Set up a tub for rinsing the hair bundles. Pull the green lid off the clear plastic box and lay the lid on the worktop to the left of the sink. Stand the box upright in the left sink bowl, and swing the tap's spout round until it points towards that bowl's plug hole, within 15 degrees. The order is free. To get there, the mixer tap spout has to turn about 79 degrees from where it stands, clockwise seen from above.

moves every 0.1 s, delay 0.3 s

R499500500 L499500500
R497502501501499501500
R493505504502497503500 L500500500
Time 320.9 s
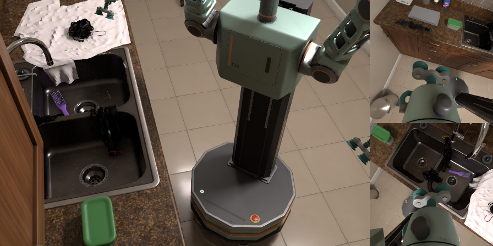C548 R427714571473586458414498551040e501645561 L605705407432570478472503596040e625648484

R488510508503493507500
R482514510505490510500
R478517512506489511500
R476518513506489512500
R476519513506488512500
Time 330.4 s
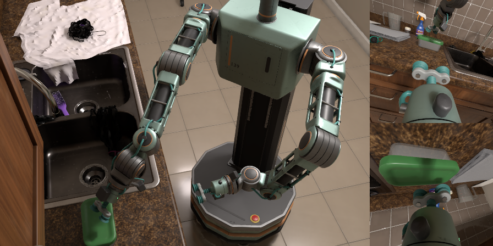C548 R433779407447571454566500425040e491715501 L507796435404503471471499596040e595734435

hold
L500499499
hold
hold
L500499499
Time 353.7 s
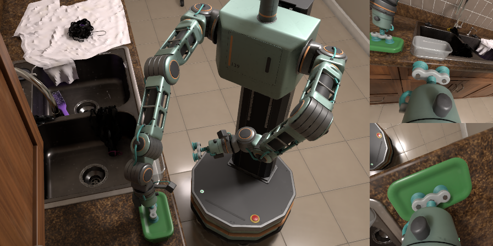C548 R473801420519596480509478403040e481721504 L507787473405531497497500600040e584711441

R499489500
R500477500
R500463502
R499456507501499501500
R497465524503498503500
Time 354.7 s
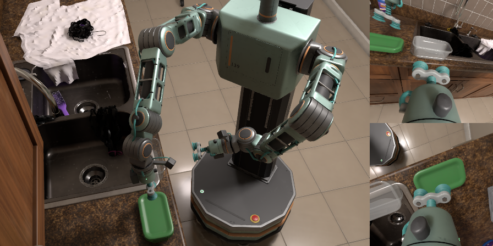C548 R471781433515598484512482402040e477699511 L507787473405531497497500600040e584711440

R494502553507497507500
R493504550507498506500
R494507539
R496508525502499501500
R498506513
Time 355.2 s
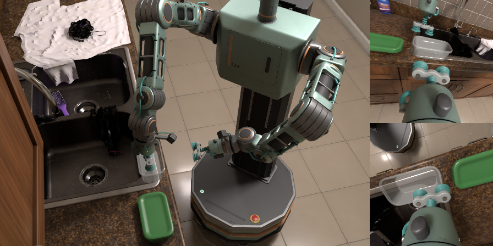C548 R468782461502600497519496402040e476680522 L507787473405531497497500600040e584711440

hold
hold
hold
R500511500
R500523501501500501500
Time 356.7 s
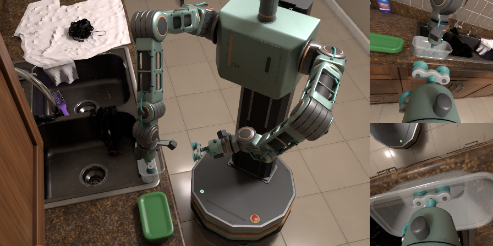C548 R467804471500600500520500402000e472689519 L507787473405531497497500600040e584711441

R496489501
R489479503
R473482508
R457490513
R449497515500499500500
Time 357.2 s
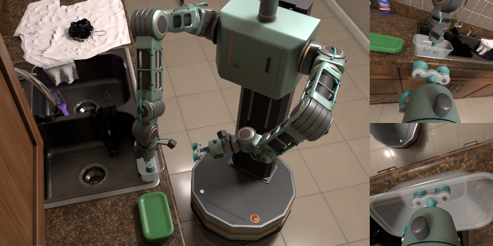C548 R465801471500600500520500402000e472688520 L507787473405531497497500600040e584711441

R447502514
R449510514
R454519514
R465531511
R475541507
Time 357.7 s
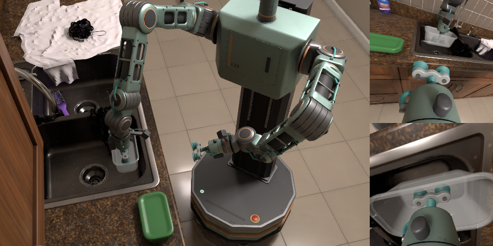C548 R441798479500600500521500402000e463686527 L507787473405531497497500600040e584711440

R487547503
R495549501
R499550501
R501548500
R502541500
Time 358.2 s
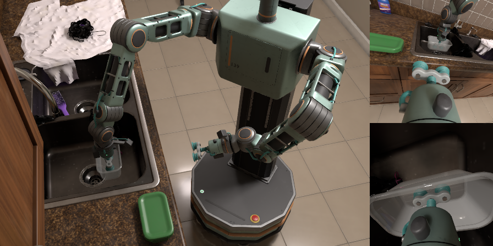C548 R427818483500600501521501402000e454703526 L507787473405531497497500600040e584711441

R501532500
R501522500
R502513500
R501509500
R501508500
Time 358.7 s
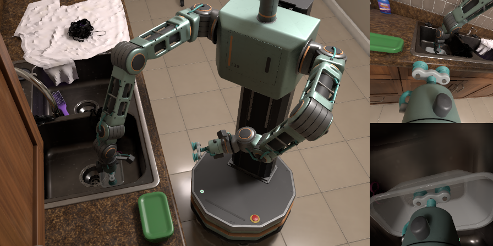C548 R427840483500600501521501402000e453723522 L507787473405531497497500600040e584711441

R500505500
hold
hold
R500505500500499500530
R500504500
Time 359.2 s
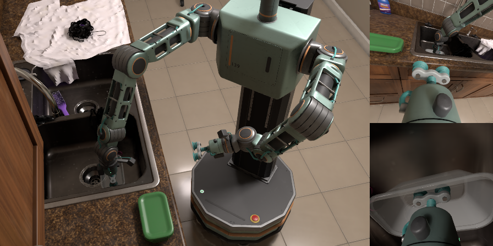C548 R427843483500600500521500402000e453727522 L507787474405531497497500600040e584711440

hold
hold
hold
hold
hold
hold
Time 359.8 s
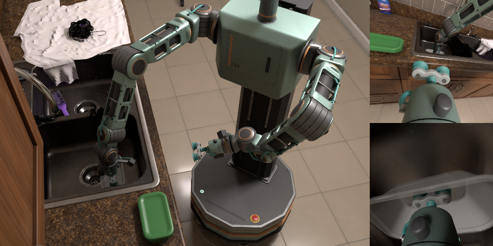C548 R427844483500600500522500402040e453728522 L507787473405531497497500600040e584711440

R500494500
R500483500
R500470500
R500458500
R501450500500500501500
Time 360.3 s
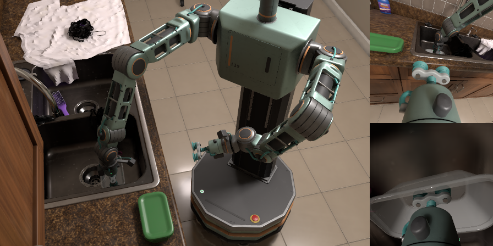C548 R427843483500600500522500402040e453726522 L507787473405531497497500600040e584711440

R503447501500500504500
R507447502499500508500
R511449502498500512500
R514453503497500516500
R515459504497500518500
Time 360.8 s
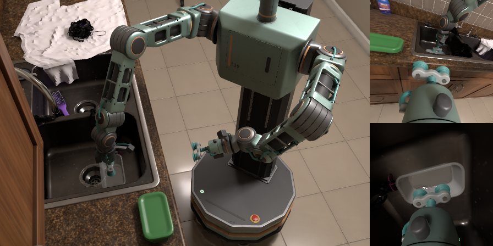C548 R427821483497600499522500402040e454706525 L507787473405531497497500600040e584711440

R516463504497500518500
R516465504496500518500
R516465504496500518500
R516465504496500519500
R515466503497500518500
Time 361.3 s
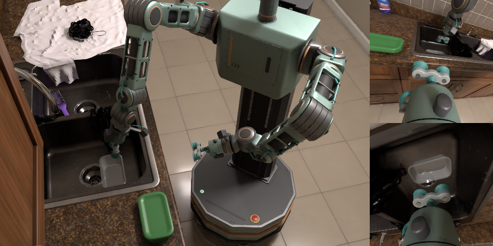C548 R435796485469595493522500402040e469681526 L507787473405531497497500600040e584711440

R514468503497500517500
R511474502497500514500
R508482502498500510500e522494498
R504491501499500505500e509497499
R501497500500500502500e503499499
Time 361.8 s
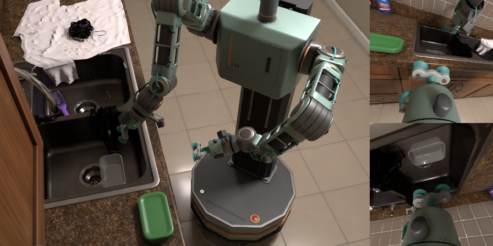C548 R443778487439578487522500402040e491669525 L507787473405531497497500600040e584711440

hold
hold
hold
hold
hold
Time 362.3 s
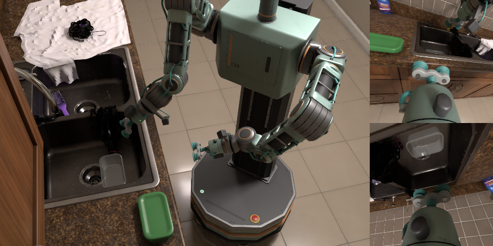C548 R446773487432572485522501402040e497667524 L507787473405531497497500600040e584711440

hold
hold
hold
hold
hold
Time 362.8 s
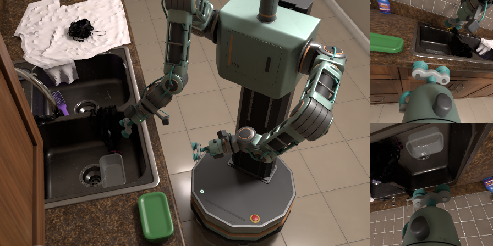C548 R446773487432572485522501402040e497667524 L507787473405531497497500600040e584711440

hold
hold
hold
hold
hold
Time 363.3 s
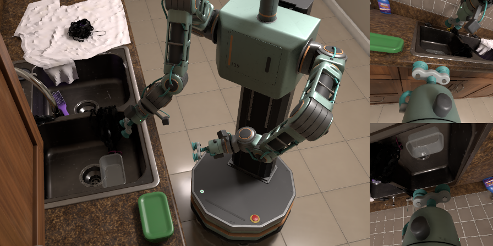C548 R446773487432572485522501402040e497667524 L507787473405531497497500600040e584711440

done
